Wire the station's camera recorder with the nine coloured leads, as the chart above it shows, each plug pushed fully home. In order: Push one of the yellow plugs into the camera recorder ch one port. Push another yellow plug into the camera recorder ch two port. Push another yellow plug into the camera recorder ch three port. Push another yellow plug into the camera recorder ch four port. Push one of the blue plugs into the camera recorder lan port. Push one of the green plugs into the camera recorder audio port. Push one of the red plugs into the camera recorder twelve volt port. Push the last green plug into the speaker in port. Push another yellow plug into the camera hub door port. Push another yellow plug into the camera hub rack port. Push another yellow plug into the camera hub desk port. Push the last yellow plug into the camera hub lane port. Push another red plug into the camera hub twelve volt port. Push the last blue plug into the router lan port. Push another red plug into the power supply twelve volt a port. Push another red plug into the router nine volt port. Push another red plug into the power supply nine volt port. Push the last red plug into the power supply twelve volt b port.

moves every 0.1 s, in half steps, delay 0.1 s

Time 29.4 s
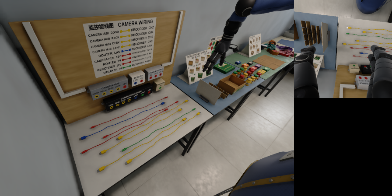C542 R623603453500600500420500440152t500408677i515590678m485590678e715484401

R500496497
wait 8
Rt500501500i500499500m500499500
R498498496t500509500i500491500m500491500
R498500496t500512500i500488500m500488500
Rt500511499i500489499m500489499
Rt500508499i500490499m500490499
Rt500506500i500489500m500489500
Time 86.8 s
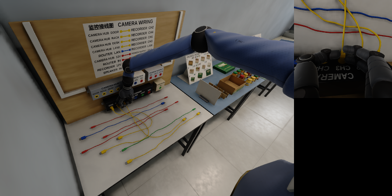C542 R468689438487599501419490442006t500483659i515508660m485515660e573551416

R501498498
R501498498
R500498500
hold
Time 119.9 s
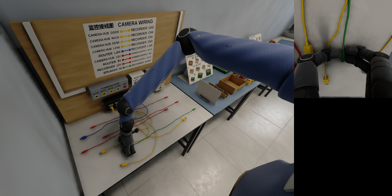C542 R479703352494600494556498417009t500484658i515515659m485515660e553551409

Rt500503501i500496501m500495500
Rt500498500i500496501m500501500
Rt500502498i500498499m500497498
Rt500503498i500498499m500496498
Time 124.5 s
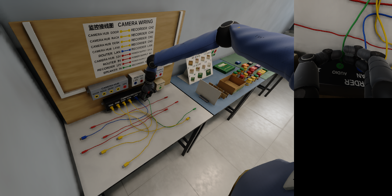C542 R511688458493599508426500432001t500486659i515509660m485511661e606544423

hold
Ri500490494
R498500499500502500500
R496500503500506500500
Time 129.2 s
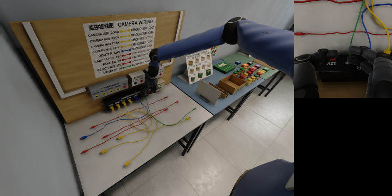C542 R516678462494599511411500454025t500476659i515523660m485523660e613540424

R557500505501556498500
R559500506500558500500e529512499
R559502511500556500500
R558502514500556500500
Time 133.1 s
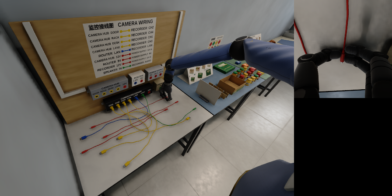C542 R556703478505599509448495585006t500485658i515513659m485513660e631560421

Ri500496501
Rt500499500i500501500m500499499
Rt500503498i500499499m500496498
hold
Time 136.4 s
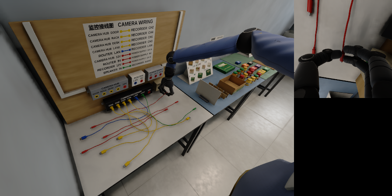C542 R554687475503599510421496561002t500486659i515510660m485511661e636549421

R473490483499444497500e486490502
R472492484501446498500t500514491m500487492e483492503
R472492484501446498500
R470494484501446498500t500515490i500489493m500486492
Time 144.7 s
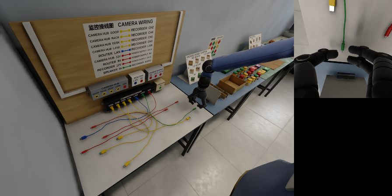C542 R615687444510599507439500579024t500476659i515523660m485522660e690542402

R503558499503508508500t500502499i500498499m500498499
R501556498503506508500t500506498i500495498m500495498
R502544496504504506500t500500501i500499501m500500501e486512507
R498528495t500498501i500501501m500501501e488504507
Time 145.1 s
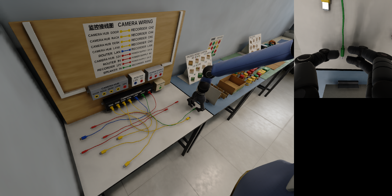C542 R615699444505600508443496582017t500480657i515520659m485519659e689545402

R497512496t500497502e491506505
hold
hold
hold
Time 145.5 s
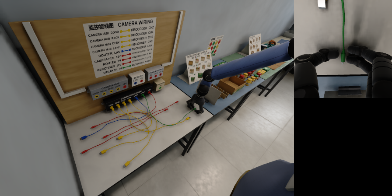C542 R615703444504599509444494582019t500479658i515520660m485520659e687546403

R498500499t500505500i500496500m500497500
R497502501t500506500m500496501
R497502501i500495500m500496500
Rt500503500i500496500m500495500
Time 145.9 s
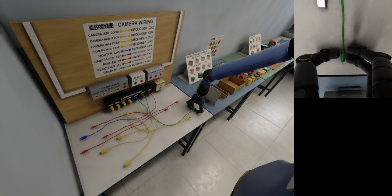C542 R615703444504599509444494582013t500482658i515518660m485518660e687546403

Rt500502501i500496501m500495500
Rt500502501i500496501m500495500
R502500496t500497501i500496501m500501500
Ri500496501
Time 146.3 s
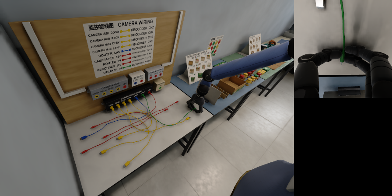C542 R615703444503599509444494582005t500485658i515513660m485513660e687546403

Ri500495500
hold
Rt500503499i500499499m500497499
Rt500510495i500494496m500491495
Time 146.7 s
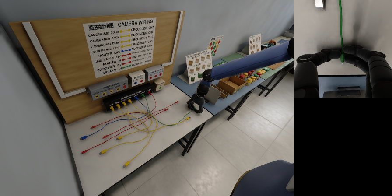C542 R614703445503599509444494582006t500483658i515509659m485515660e687546403

Rt500517490i500489493m500486492
Rt500517490i500487493m500485492
Rt500515491m500487493
Rt500516491m500486493
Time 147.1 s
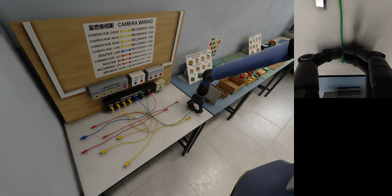C542 R615704444503599509444494582002t500486657i515508658m485513659e687546403

R502492496t500516490i500487493m500485493
R502478496t500517489i500486492m500485492
R501454498t500516490i500486493
R499436497t500513492i500489494m500488494
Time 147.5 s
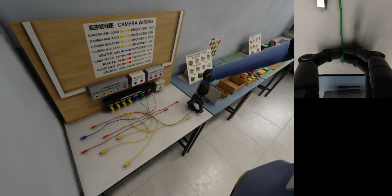C542 R615703444504599509444494582001t500487658i515508659m485512660e688545403

R499450497t500514492
Rt500516491i500487493m500486493
Rt500518489i500486492m500485492
R499498497t500515491i500487493m500487493
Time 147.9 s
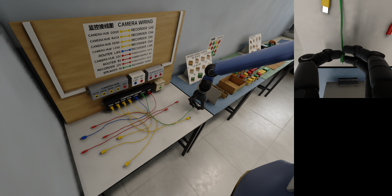C542 R615693444503599510444494582001t500487658i515508660m485512660e692543400

Rt500513492i500488494m500487494
hold
Rt500514491i500488493
R496490500500494500500
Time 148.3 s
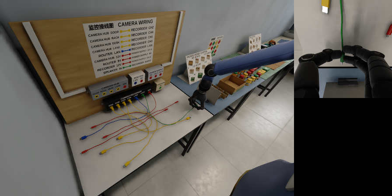C542 R615693444504599509444494582001t500487659i515508661m485512661e692543400

R483472507498482499500
R466460519499468497500
R447462532499454497500t500515490i500487492m500487492
R434474540498444499500t500517489i500486491m500485491e450494531
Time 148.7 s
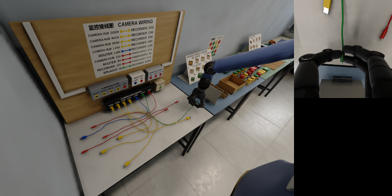C542 R611689447503600509434495575001t500487659i515508661m485512661e691542401

R427482545498440499500t500519487i500484490m500484490e435494538
R426486544499440497500m500483490
R426490542499442497500t500520487
R427490542501442498500i500484490
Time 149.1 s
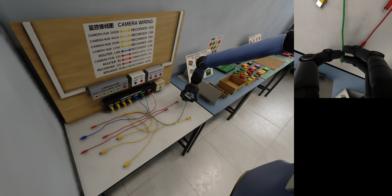C542 R597685456500600508409497541001t500487659i515508660m485512661e679541408

R426492544501442498500
R427494545501442498500e417498534
R427496545501440498500
R428496543501440498500
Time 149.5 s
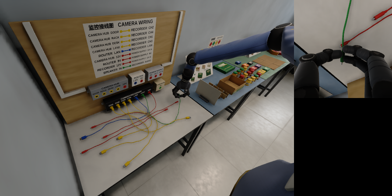C542 R581685466498600507400498499000t500487659i515508660m485512661e664541415

R428500543501442498500
R427500547501444498500
R428504550501446498500e398504522
R430508549503456499500e400508519
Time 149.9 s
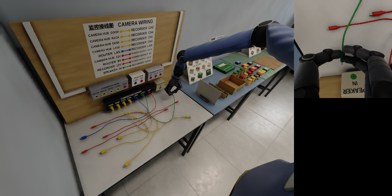C542 R568685474496600506407499462000t500487659i515508660m485512661e646541420

R444512544503478499500e412518513
R463512531503494499500
R482506514t500519487
Rt500517488i500485491m500484491
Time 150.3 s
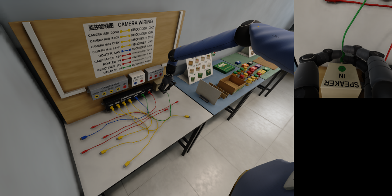C542 R554688485496600505420500440000t500487659i515508660m485512661e629542423

Rt500514491i500488493m500487493
R501494498
hold
hold
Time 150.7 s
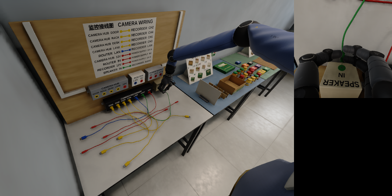C542 R553688486496600506420500440000t500487659i515508661m485512661e629543423

hold
hold
hold
hold
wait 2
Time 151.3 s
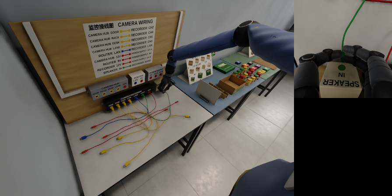C542 R553688486496600506420500440001t500487659i515508661m485512661e629543423

hold
R498498499
R496498503500498500500
R493498505
R493498505
R493498505
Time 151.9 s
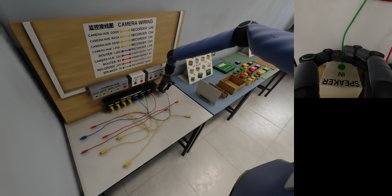C542 R552689487496600506420500440001t500487659i515508661m485512661e627543423

R495496506
R492496507
R493496505
R493496505
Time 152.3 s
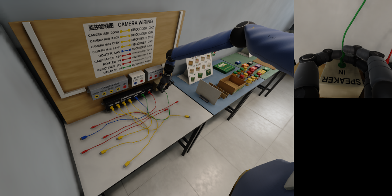C542 R551689489496600505420500440001t500487659i515508661m485512661e625544423

R494496508502500501500
R491496509t500516489i500486492m500485492
R493496510t500518487i500484490m500484490
R491494509t500520486i500483489m500482489
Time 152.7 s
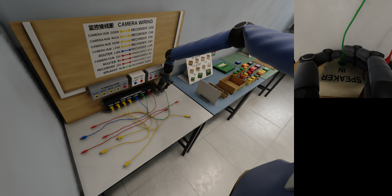C542 R550689490496600506420500440001t500487659i515508661m485512661e623544423

R489494513
R489496515
R488494516
R485494517
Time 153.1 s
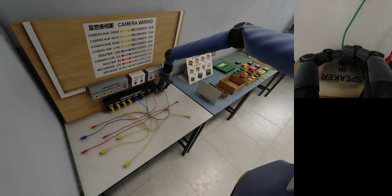C542 R549689491496600506420500440000t500487659i515508661m485512661e622545423

R499496497
hold
hold
hold
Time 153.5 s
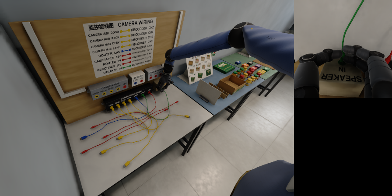C542 R549689491496600506420500440000t500487659i515508661m485512661e622545423

hold
hold
R498494499
R499494497
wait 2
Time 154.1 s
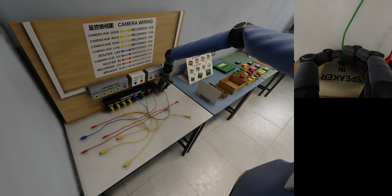C542 R549689491496600506420500440000t500487659i515508661m485512661e623545423

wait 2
R497496501
R495496506
R492494507
R490494511
R489494513
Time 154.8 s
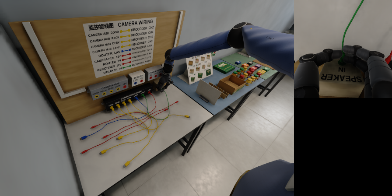C542 R549689491496600506420500440000t500487659i515508661m485512661e622545423

R488494516
R485494517
R483494521
R483494523
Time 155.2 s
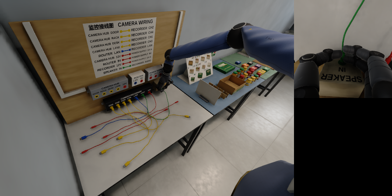C542 R549689491496600506420500440000t500487659i515508661m485512661e621546423

R483494523
R500496500
R501496498
hold
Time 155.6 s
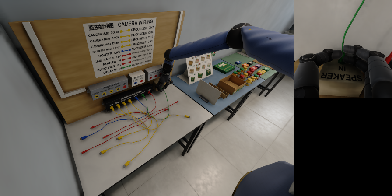C542 R549689492495600506420500440000t500487659i515508661m485512661e621546423

hold
hold
hold
R499494497
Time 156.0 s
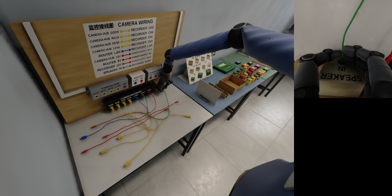C542 R549689491495600506420500440000t500487659i515508661m485512661e622545423

hold
hold
R502494496m500483490
R503494495t500513491i500490493m500489493
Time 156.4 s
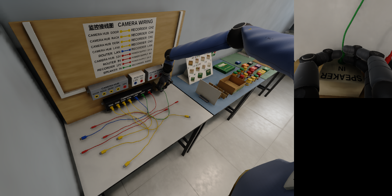C542 R549689491496600506420500440000t500487659i515508661m485512661e622545423

Rt500499497i500504497m500501497
Rt500490499i500513499m500510499
Rt500489500i500515500m500511499
Rt500490501m500510501
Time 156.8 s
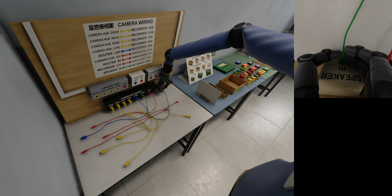C542 R549689491495600506420500440012t500482658i515515659m485517659e623545423

Rt500496501i500505501m500504501
R499494497t500499500i500501500
R501476494
R499458488500498500500t500501500
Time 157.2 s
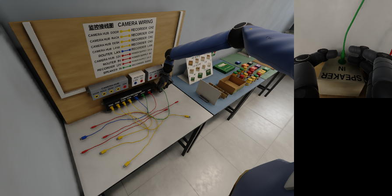C542 R549688491495600506420500440025t500475659i515523660m485523660e623545423

R482448463500492500500
R460450430500484500500
R440462403500476500500e492474503
R426478389500470500500
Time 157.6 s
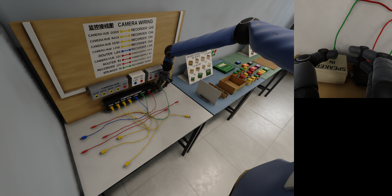C542 R544679481495600506425500434024t500476659i515523660m485523660e627540423

R418488383500466500500
R418492383500464500500e461498503
R420494384499464502500e454494504
R419496382499466502500
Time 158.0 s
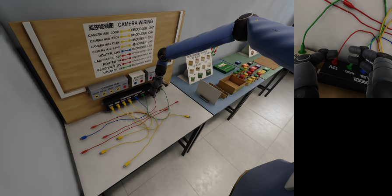C542 R527677458493600506444501417024t500476659i515523660m485523660e623536424

R421498382497466501500
R420496384497466501500e436504500
R420498384499466502500e432502499
R418498383499464502500e424504497
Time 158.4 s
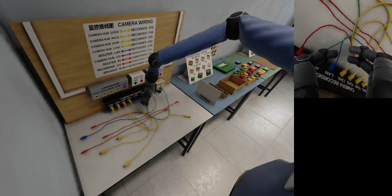C542 R512677437492600504464500407024t500476659i515523660m485523660e612535424

R421500382499464502500e418506494
R420498384499466502500
R420498384499466502500
R418500383499466502500e410512484
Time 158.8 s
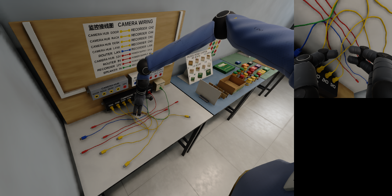C542 R493677410490599501491501400024t500476659i515523660m485523660e595535422

R420502384499466502500e406508479
R418502383499464502500e399508474
R418502383499464502500e399512470
R420502384499466502500e397514464
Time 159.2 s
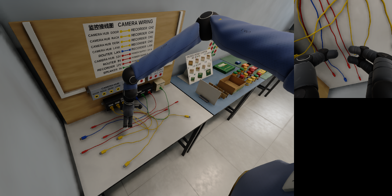C542 R476679385489599499517500402024t500476659i515523660m485523660e574536418

R420504384499466502500e400514459
R421510387499466502500e398520454
R422514390499466502500e402522451
R431522398499470502500e412524451
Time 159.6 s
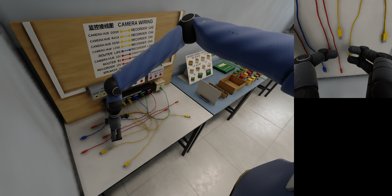C542 R459681362490599495541500409024t500476659i515523660m485523660e552538409

R447524426499478502500
R465526452499486502500
R488522474
hold
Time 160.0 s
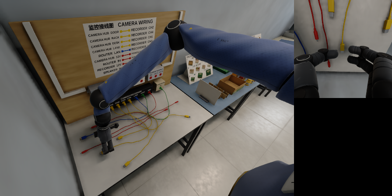C542 R449687348490599493554500416024t500476659i515523660m485523660e537543400

R501498498
hold
hold
hold
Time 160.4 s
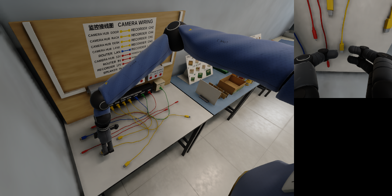C542 R449687348490599493554500416024t500476659i515523660m485523660e537544400

R499498497
hold
hold
R497522501500498500500
R495546502500494500500
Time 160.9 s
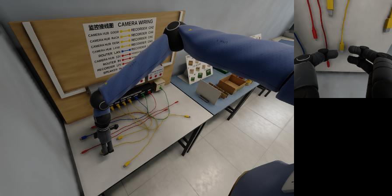C542 R449687348490599493554500416024t500476659i515523660m485523660e537544400

R496560500
R497556501502496501500
R500546500e490530489
R501530498502498501500
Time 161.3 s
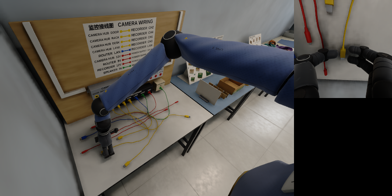C542 R448700349490599493557500418024t500476659i515523660m485523660e535552398

R500514496
hold
Ri500500501
R501498498
Rt500504500i500497501m500495500
